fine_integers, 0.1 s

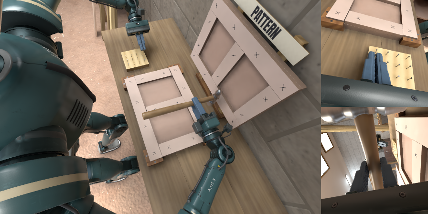R 491 -62 129, -2 100 0, 1 0 -100, 23. L 401 326 72, -1 -84 -54, -100 0 1, 3. Base. Camera 253 -263 646, 19 39 -90, 94 -34 5
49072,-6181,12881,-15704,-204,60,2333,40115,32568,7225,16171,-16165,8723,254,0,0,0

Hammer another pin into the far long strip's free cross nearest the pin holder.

49060,-6176,12979,-15683,-258,6,46,41546,28090,7726,16171,-16165,8723,454,1,20,2
